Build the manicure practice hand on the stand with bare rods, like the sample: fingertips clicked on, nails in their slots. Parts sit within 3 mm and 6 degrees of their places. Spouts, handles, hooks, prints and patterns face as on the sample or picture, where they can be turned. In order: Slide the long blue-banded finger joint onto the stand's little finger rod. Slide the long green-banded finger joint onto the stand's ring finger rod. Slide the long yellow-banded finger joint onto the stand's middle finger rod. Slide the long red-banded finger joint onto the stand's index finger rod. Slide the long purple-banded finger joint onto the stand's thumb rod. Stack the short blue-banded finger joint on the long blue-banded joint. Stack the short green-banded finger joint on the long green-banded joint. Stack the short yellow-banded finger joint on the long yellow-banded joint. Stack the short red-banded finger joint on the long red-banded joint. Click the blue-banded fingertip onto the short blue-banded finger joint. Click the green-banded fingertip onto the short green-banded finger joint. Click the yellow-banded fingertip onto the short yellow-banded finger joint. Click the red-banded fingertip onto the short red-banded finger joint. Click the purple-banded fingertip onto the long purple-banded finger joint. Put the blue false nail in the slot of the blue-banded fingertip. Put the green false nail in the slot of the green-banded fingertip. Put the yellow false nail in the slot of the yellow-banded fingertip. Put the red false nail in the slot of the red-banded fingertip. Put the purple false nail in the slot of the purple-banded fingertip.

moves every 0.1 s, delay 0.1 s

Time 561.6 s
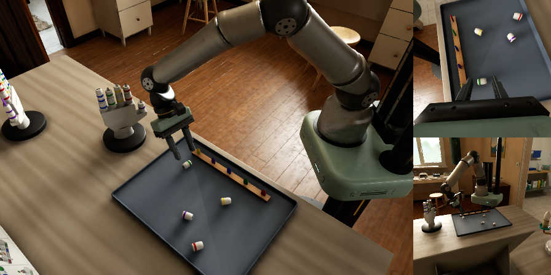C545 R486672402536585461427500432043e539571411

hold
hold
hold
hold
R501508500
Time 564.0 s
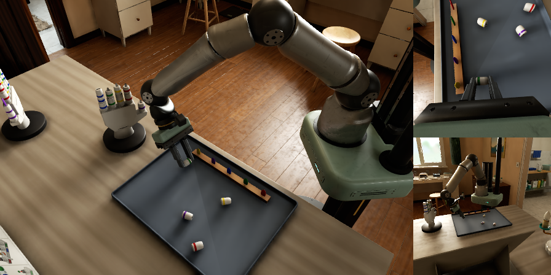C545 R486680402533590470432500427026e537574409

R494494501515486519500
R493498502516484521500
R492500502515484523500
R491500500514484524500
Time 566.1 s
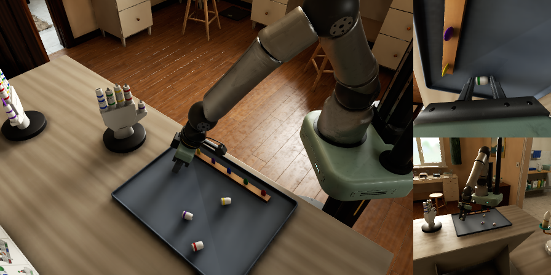C545 R479685402466594509475500403036e557561393

hold
R500495500
R500485500500501500500
R499478500500508502500
R498478501502520505500
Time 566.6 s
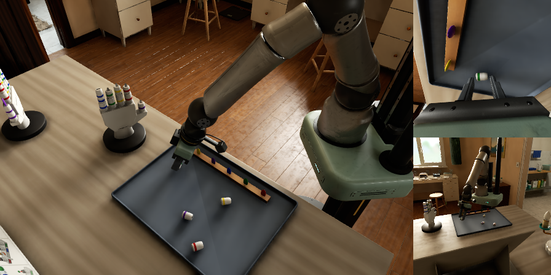C545 R478679402465593511470500405036e561559391

R498483501503529507500
R498489501505532508500
R498494503506532507500e518540441
R498497501507532506500
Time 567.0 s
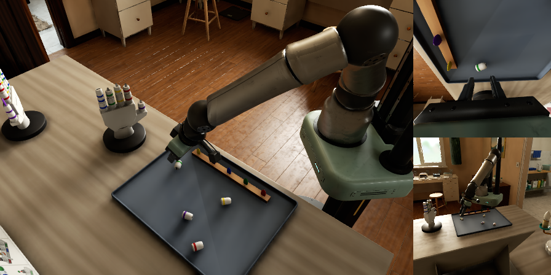C545 R478674403466588533430500428036e570571368

R499497501507532506500
R501497502508532505500
R502498502508532504500
R501498501509532503500
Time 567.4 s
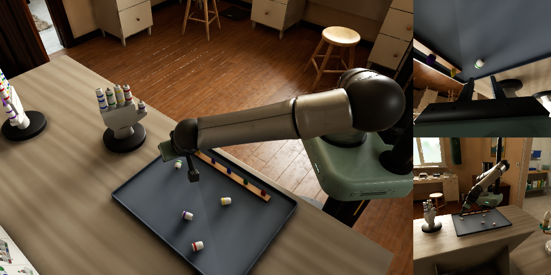C545 R478673404485580559403500476036e570592352

R502498501509532502500
R503498501509531500500
R504498500507527499500
R503498500505519500500
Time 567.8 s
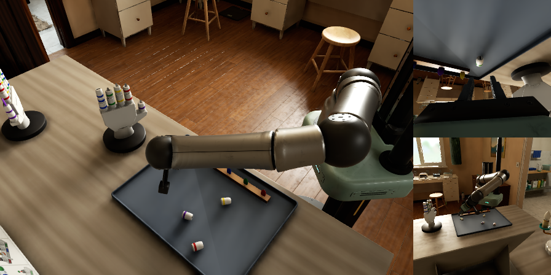C545 R479672404511572568401500515036e560608351

R502499500503511500500
hold
hold
hold
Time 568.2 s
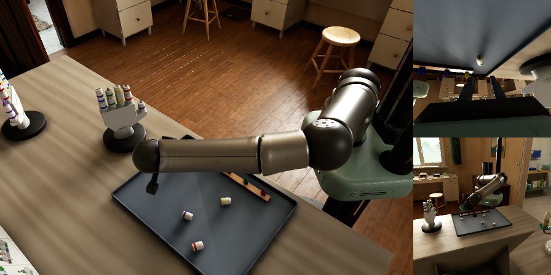C545 R480671404517571569403500525036e557610352

hold
hold
R500507500500501500500
R501515500
R501523500
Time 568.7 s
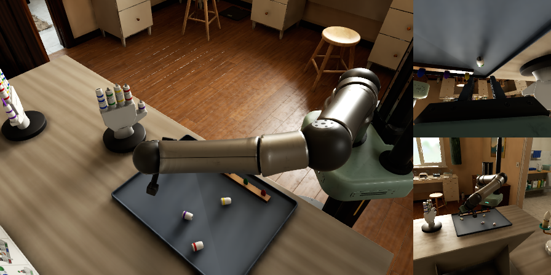C545 R480675404518571568403500526036e556612352

R501527500
R500523500
R500515500
R500507500
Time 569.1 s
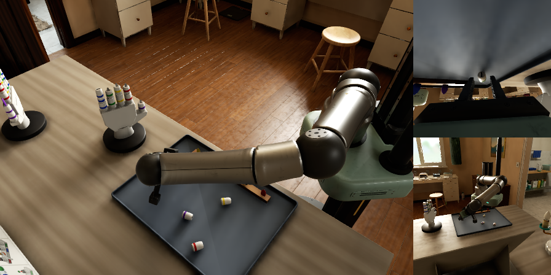C545 R480684404518570569403500526036e555617352

hold
hold
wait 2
R500500500500500500464
hold
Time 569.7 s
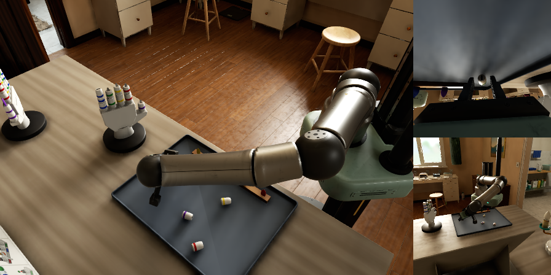C545 R480685404518571568403500526035e555617352

hold
hold
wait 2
R500495500
R499486500499501500500e500495501
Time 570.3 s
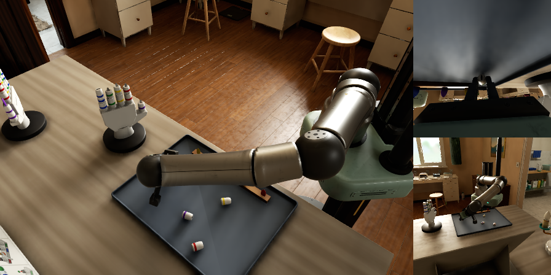C545 R480684404518571569403500526018e555617352

R495477503494503501500
R487469508487507503500
R481465513482510506500
R477464514479511508500
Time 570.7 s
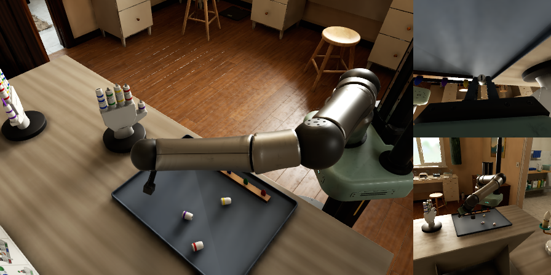C545 R476673406520580557406500533018e550604359

R475464513477512509500
R474464514477512511500
R473463515478512512500
R473462515478512513500e489471537
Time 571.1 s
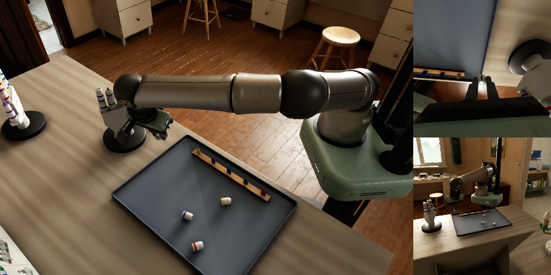C545 R465657412513596524413500549018e543588377

R472462515479512514500
R472462514480513515500
R471461515480513516500
R470462516481512517500
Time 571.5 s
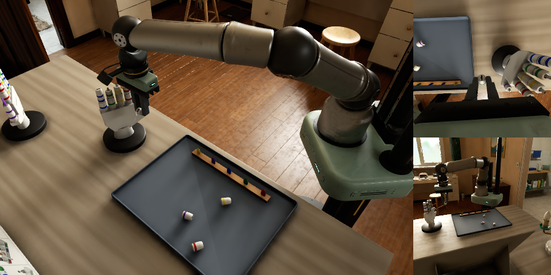C545 R451638420489599488426500567018e541577392

R469468517481512519500
R468477518481513520500
R467487520483514521500e501492518
R468494520484513521500e500496513
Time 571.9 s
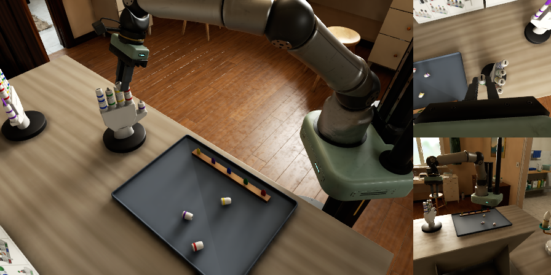C545 R439627427461587470439500579018e542570404

R475502515488511517500e499497510
R486510509494507511500e499499505
R495512503498503505500e499501501
Re498501500
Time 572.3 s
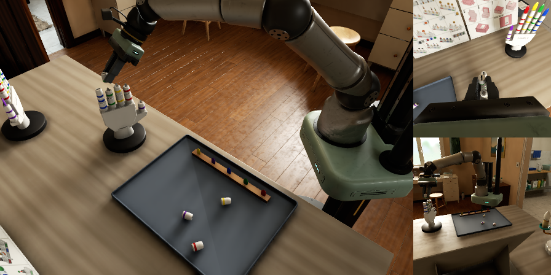C545 R430629433439571465450500587018e541570407

hold
hold
hold
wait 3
R500505500
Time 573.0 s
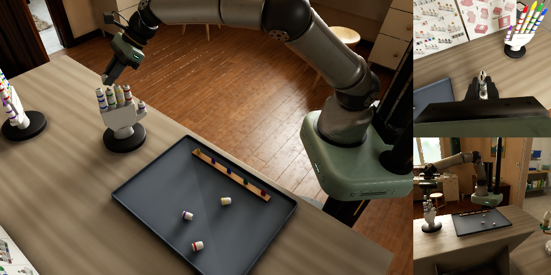C545 R430630433439571465450500587018e541570406

R500509500500501500500
R499509500
R500506500
R500505500
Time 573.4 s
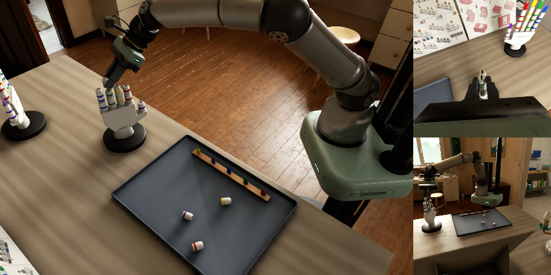C545 R430633433439571465451500587018e540571406

R500504500
hold
R500501500
hold
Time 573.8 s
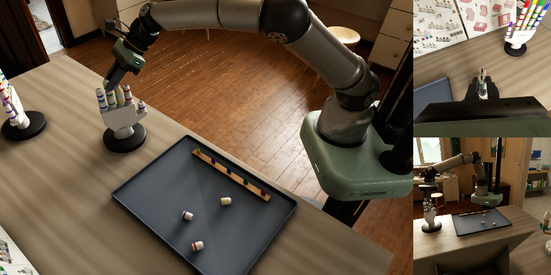C545 R430634433439571465451500587018e540571406

hold
R500503500
R499507499
R499509499
R498510499
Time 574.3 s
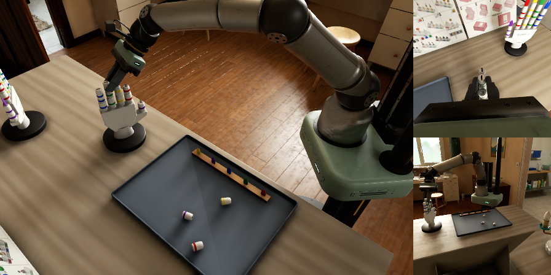C545 R430635433438570465451500587018e540571406

R497514498
R497517498
R497517497
hold
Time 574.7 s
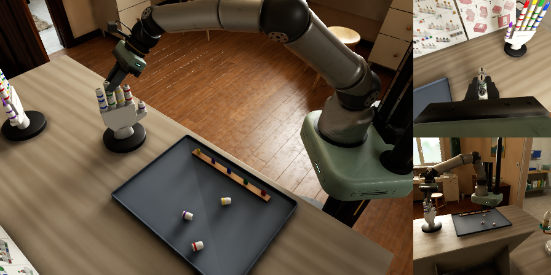C545 R430636433437569465451500587018e540571407

R497515497
hold
R497514498
R498508499
R500502499e499503496
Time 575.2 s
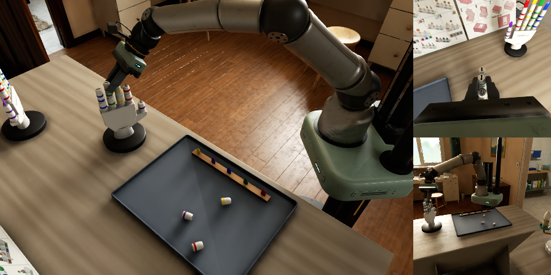C545 R430636433438570465451500587018e540571407

R500499499
R500498499
hold
hold
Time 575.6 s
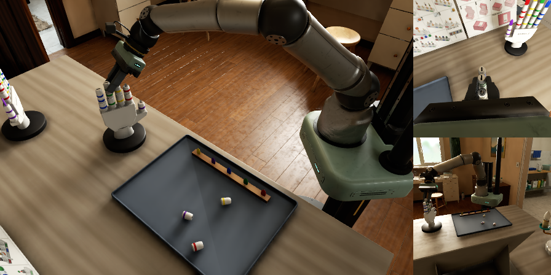C545 R430636433439571466451500587018e540572406

hold
hold
hold
R500497499500500501516
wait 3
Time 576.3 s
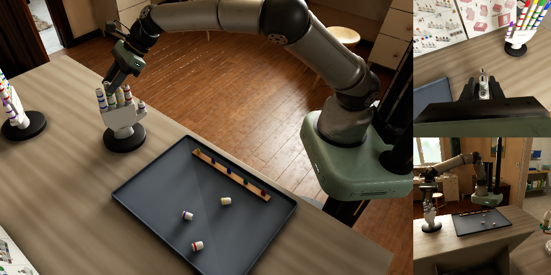C545 R430635433438571466451500587034e540571406

R500501501
hold
R500496500
R500486500
R505478497501496498500
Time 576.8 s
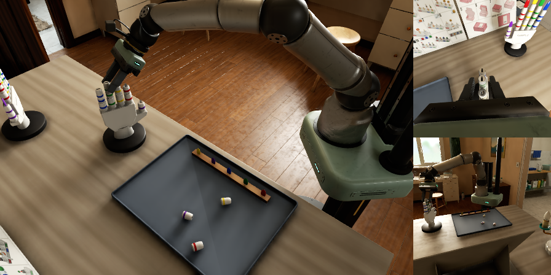C545 R430632433438571466451500587034e541571406

R513475491503490495500
R521484485506483492500
R529502480509477490500
R533516478511473489500e499504492
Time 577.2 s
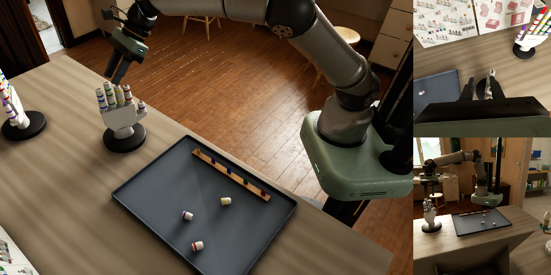C545 R440628426459582459428499569034e543568407

R535520477512472489500
R535521478513472491500
R534520479514471493500
R534519480515472494500
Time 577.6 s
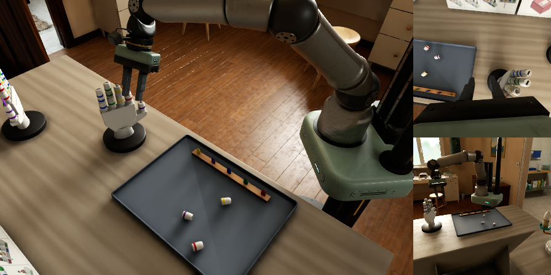C545 R454635417484592464407499537034e544569401

R533519480516472495500e513501474
R532519481516472497500e517500472
R531519481516472499500e522497472
R530518482516472501500e527494472
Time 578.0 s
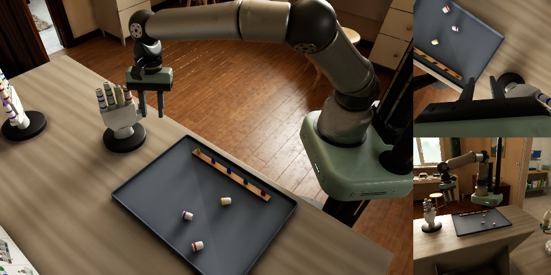C545 R468644408500599484400499495034e552568389

R529518481516472503500e532493473
R528517481515473504500e536492474
R528516481515473506500e539492477
R527517481514472508500e542491480
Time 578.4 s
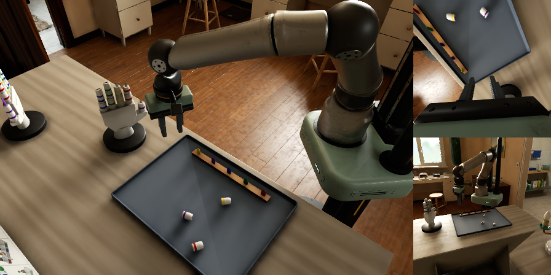C545 R480651400496600508411500454034e567565377

R526517480513472509500e543491484
R526516480512473510500
R525516478511473512500
R525516478509473513500
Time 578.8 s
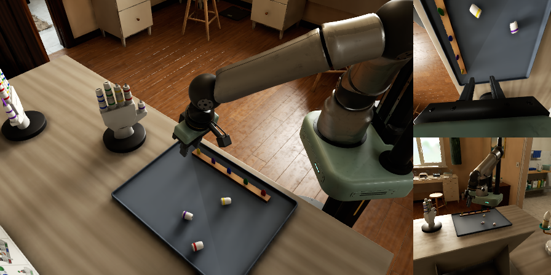C545 R492659390474594520439500421034e586560372

R525516477508473513500
R524515476507472514500
R524515474505472515500
R524515475502473516500
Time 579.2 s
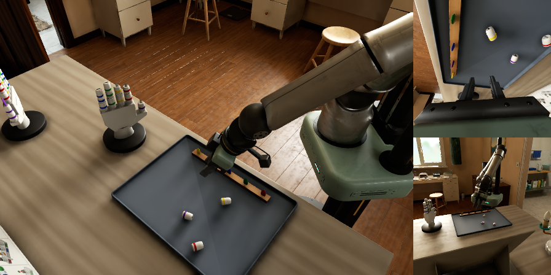C545 R503666379447584512478500403034e601556373

R524514475501474516500
R521511478500478513500
R515508483499484509500
R508504490499490505500
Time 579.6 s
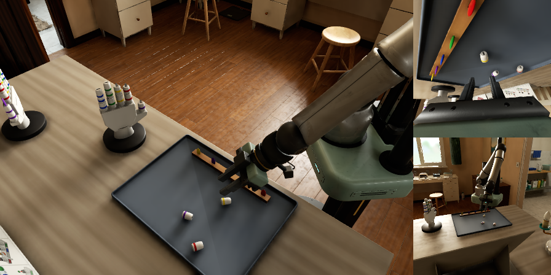C545 R512671369430571491512500401034e603554376

R503501496
hold
hold
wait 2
R500508501
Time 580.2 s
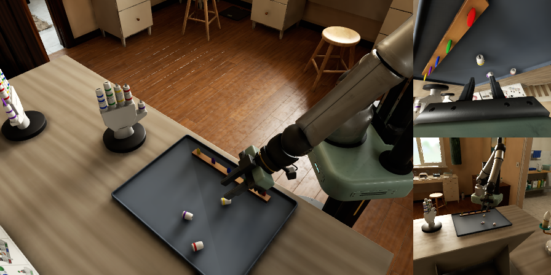C545 R512671369430571490514500401034e603554376

R500516501500501500500
R500524500
R501527500
R500523501
